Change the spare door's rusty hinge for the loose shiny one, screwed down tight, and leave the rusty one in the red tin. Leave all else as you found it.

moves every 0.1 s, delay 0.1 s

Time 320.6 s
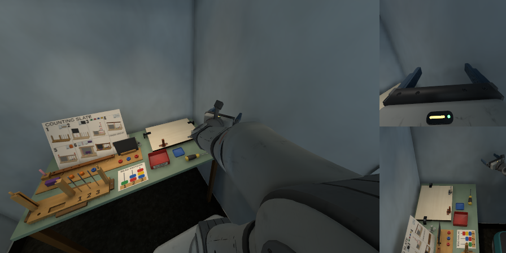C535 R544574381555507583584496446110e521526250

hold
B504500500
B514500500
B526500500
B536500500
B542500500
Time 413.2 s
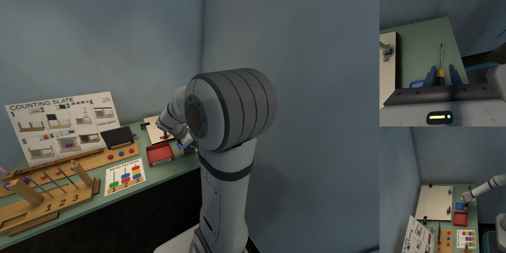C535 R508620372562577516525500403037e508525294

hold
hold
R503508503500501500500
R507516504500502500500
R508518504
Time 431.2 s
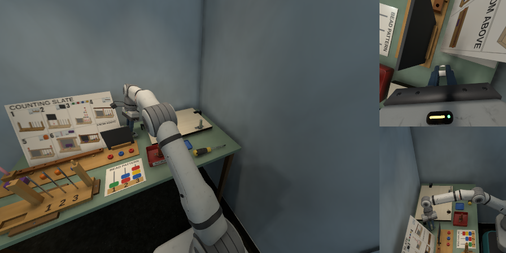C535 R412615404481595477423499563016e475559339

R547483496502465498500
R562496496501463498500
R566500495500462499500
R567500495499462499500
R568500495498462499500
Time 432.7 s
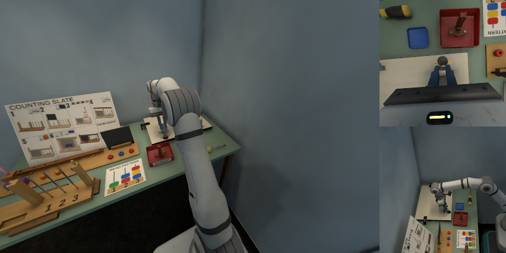C535 R463612399513595471409500458016e493543331

R503500495
R502501495
R502500495
R503499494
R503499494
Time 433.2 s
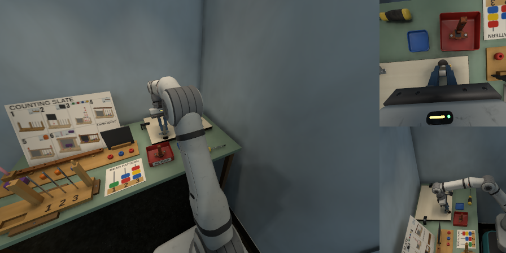C535 R464612396513595472409500458016e494542329

R503500495
R503501495
R503500495
R502500495
R502501496
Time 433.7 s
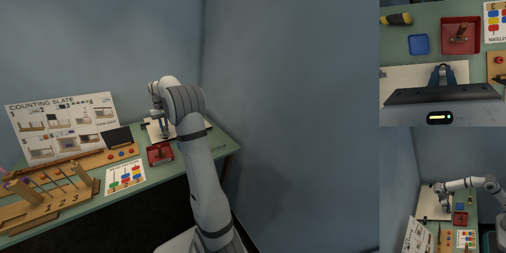C535 R466612394513595472409500458016e495540327

R501502498
R500502499
R500503500
R500503500
R500504500
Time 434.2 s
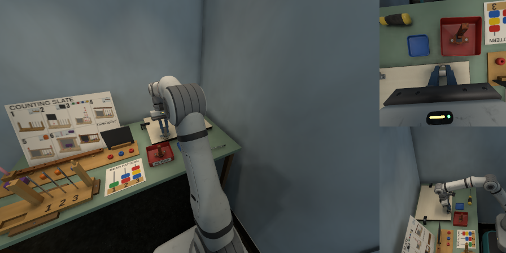C535 R466614393513595471409500458016e495539326

R500504500501500500500
R500504500
R500503500
R500504500
R500504500
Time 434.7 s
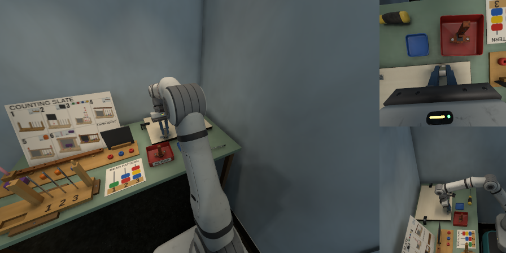C535 R466616393513595472409500458016e495539326

R500504500
R500504500
R500506500
R500507500
R500500500
hold
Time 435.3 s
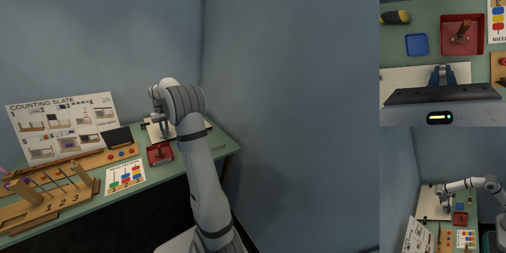C535 R466617393513595472409500458016e495539327

hold
hold
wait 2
R500500500500500500522
hold
hold
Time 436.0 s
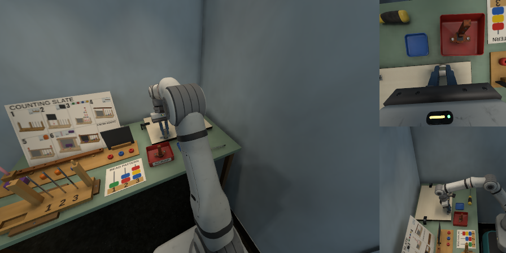C535 R466617393513595472409500458020e495539326

hold
hold
hold
R499494502
R498484505
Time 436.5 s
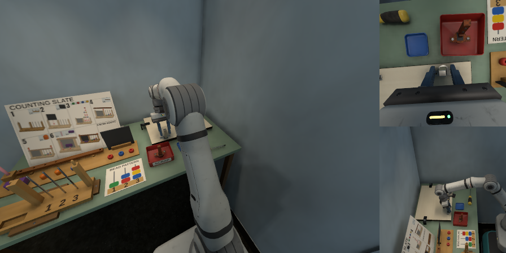C535 R466617393513595472409500458038e495539326

R497475507
R497471507501502499500
R496472500504512497500
R494476489508528495500
R492483477511539494500
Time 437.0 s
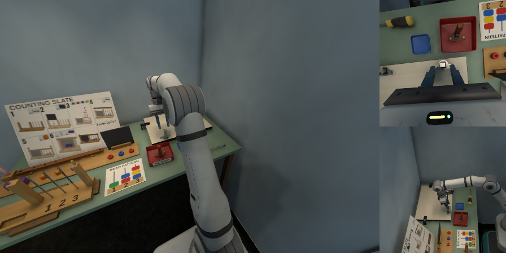C535 R464604394512596475405504470038e496538323

R491491470512544494500
R489495467512545495500
R489496466512546497500
R490497467511546498500
R490498467510545499500
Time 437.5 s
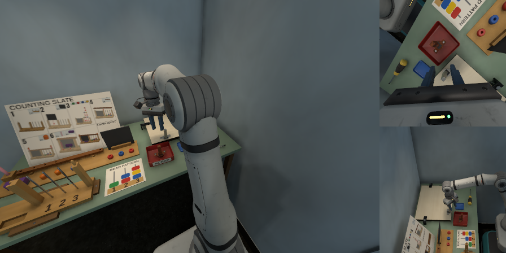C535 R459600380506599487410511542038e500529307

R491503471508541500500
R492511475506534501500
R495522483504525502500
R497534489503516501500
R498542494501508501500
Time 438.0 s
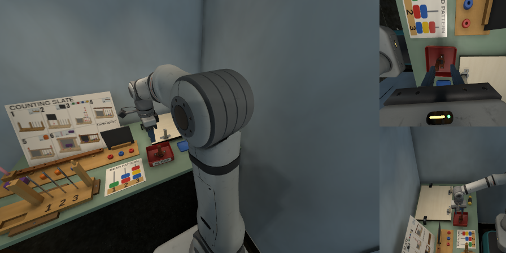C535 R455606366501600499458501591038e506525293

R499548498
R500539500
R501520500
hold
hold
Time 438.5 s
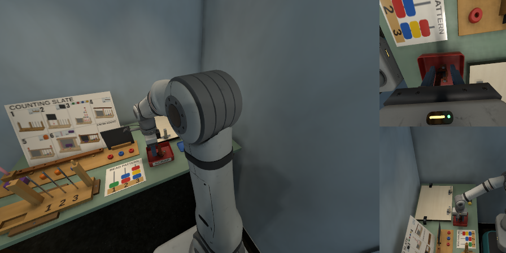C535 R454623365500600499462501592038e503526296

hold
R500501501
R500503501
R500505502
R500505501
R500505501
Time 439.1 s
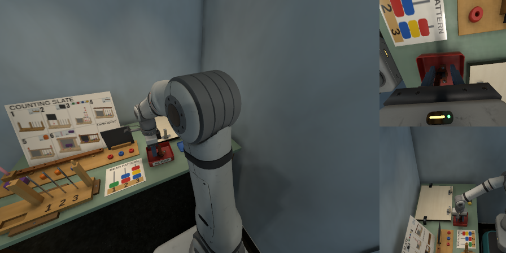C535 R454624366500600500462500592038e503526297

R500506500
R500506500
R500506500
R500505500
R500505500
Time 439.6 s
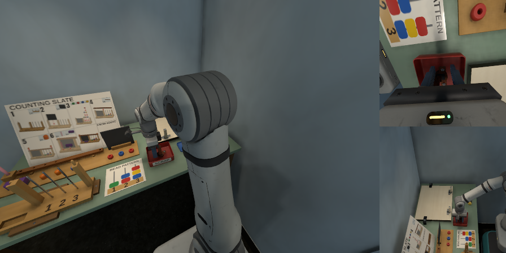C535 R454628366500600500462500592038e502527298

R500505500
R500506500
R500506500
R500506500
R500505500
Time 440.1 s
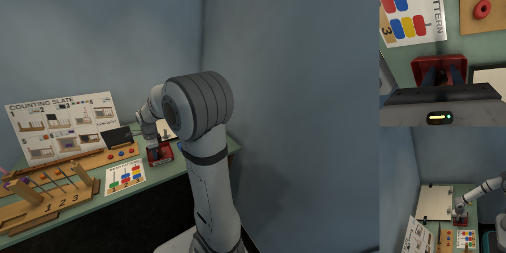C535 R454631366500600500462500592038e501527299

R500500500
hold
hold
hold
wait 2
R501496499
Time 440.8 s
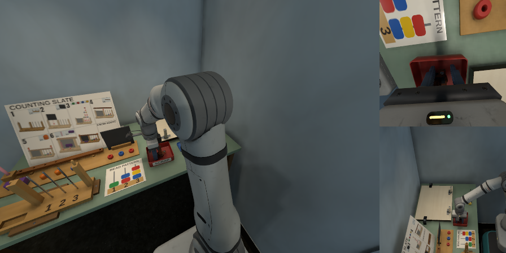C535 R454631366500600500462500592038e501527299

R501493499
R500491500
R499492500
R500494500
hold
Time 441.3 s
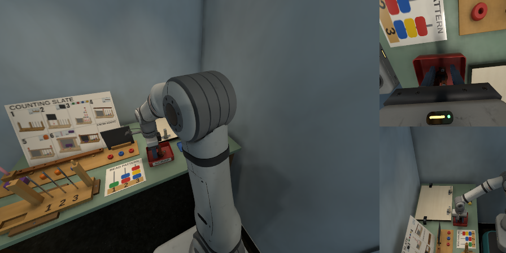C535 R454628366500600500462500592038e502526298

hold
hold
R500500500501500500462
hold
R500500500500500500500
hold
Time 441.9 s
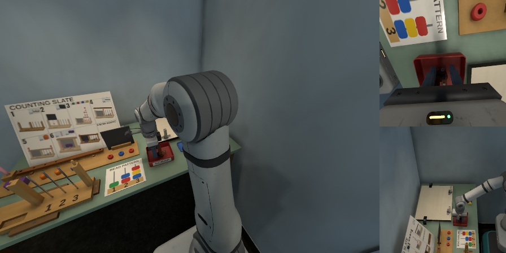C535 R454627366500600500462500592025e502526298

hold
hold
hold
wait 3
R500495500
R500490500
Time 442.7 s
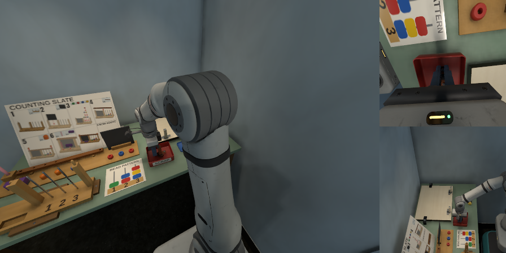C535 R454627366500600500462500592007e502526298

R500484500
R499478500
R499466505
R498460512500499500500
R495472530500498500500
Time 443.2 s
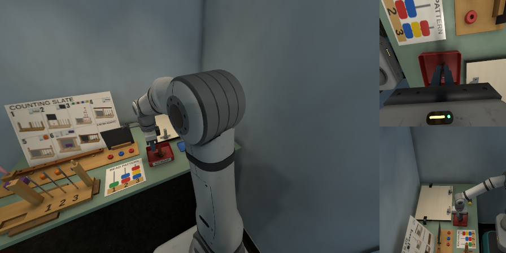C535 R454617367500600500462500592007e504525295

R493491546
R498504555500499499500
R506508552500498500500
R512514538
R514519522501499500500
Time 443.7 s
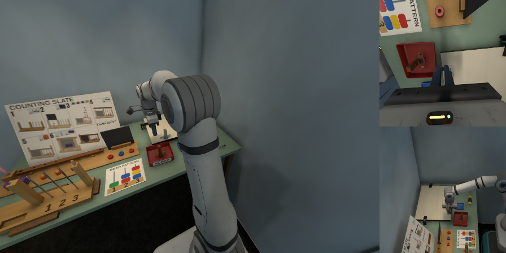C535 R454611388500600500459500591007e498531310

R509513508
hold
R500500500
R500500500
hold
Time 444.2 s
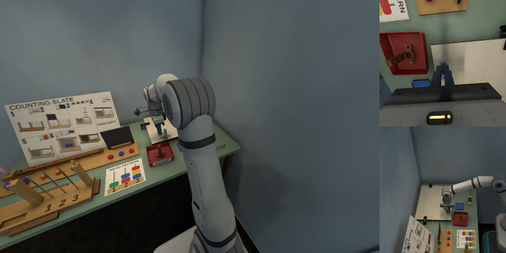C535 R458616394500600501458500591007e498532314

R500502500
R500504501
R500506501
R501506501
R501505500
R500505500
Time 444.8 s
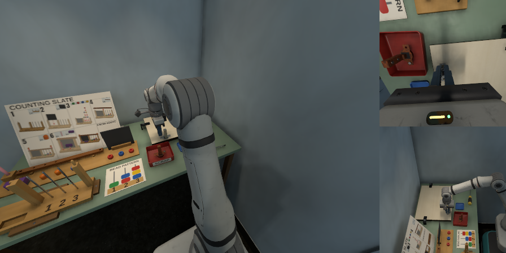C535 R458618395500600500458500591007e498533315

R500504500
R500504500
R500504500
R500504500
R500504500
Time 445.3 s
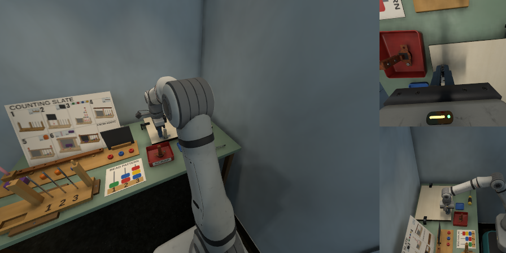C535 R458621395500600500458500591007e497533315

R500504500
R500500500
hold
hold
hold
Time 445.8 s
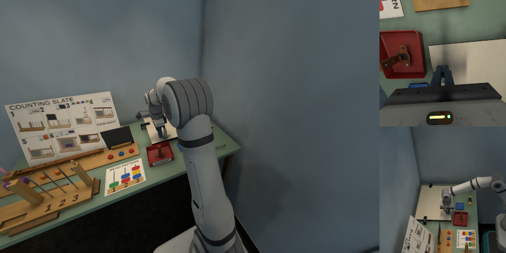C535 R458622395500600501458500591007e497533316

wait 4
R500501500
hold
hold
R500502500
hold
R500501500
R499501500
R500502501
hold
R501501500
R502501500
hold
R500502499
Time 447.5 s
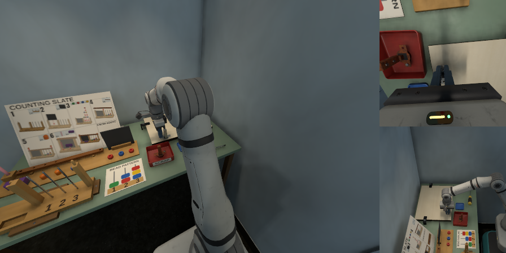C535 R458622395500600501458500591007e498533316

hold
hold
R501500500
R501501500
hold
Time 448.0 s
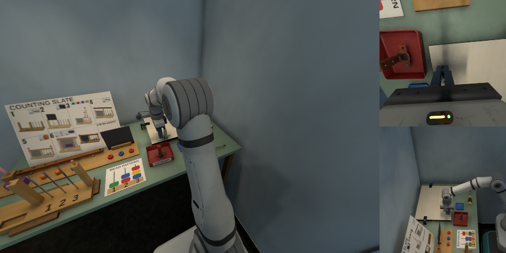C535 R458622395500600500458500591007e497533316

R500502500
R500502500
R500502500
hold
R500503500
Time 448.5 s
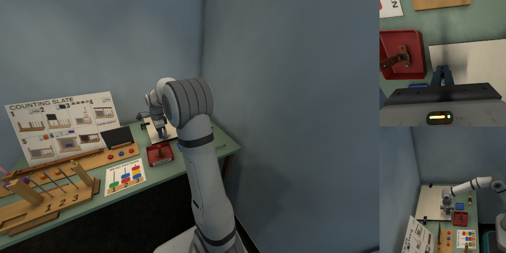C535 R458623395500600500458500591007e497533316

hold
R500502500499499500500
hold
hold
R500501500
R500500500
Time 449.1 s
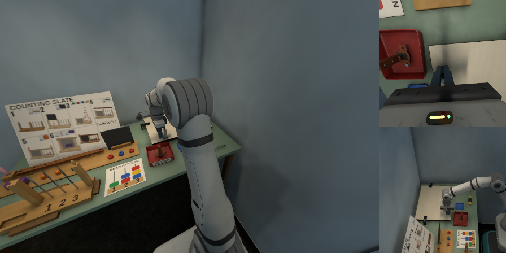C535 R458623395500600500457500590007e497533316

hold
hold
hold
hold
R500500500500500500521
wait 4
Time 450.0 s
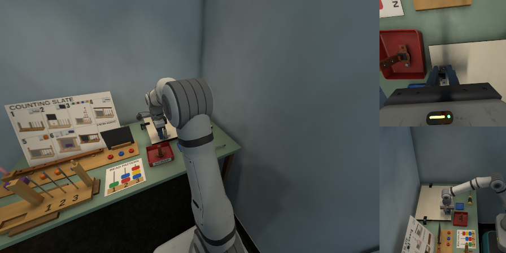C535 R458623394500600500457500590027e497533316

hold
R500497500
R500488500
R500476500
R500461499500498500500
R501455498500492500500
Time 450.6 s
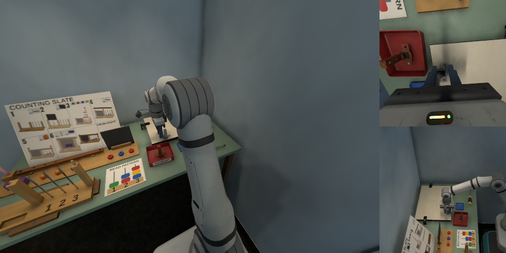C535 R458618394500600500457500590028e498533315

R502465494500479500500
R504481491500465500500
R505493489500455500500
R505498487500450501500
R505501486499449501500
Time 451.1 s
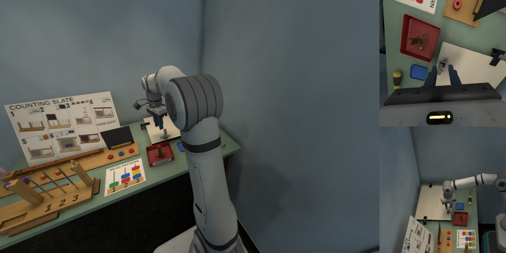C535 R459603391500600500421500562028e501530309

R505500486500449500500
R506500487500448500500
R506500486500448500500
R506500487500448500500
R505500487500448500500
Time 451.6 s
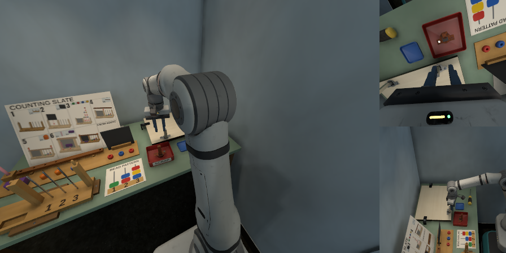C535 R462604384500600500404500473028e504527302

R505500487499449500500
R505500487499449500500
R506500486500449501500
R506500486500449501500
R506501487500450500500
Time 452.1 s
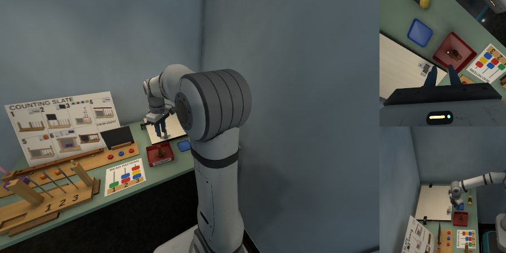C535 R465604376499600500474500404028e508525295

R504506488500454500500
R503518491500465500500
R503531494500476500500
R502544497500488500500
R501546499500496500500
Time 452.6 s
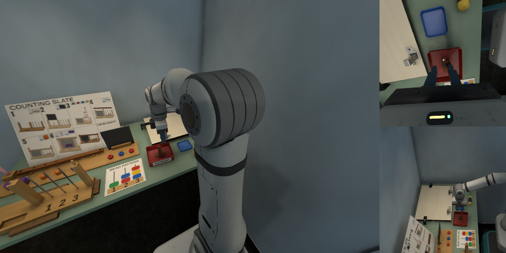C535 R467611371500600500535500406028e509524293

R500530500
R500510500
hold
hold
R500502500
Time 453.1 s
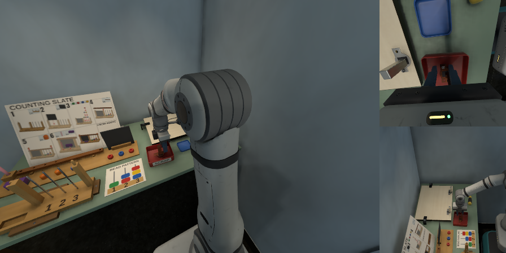C535 R467624371500600500539500408028e507525297

R500505499500501500500
R499507499
R499506500
R500504500
R501503500
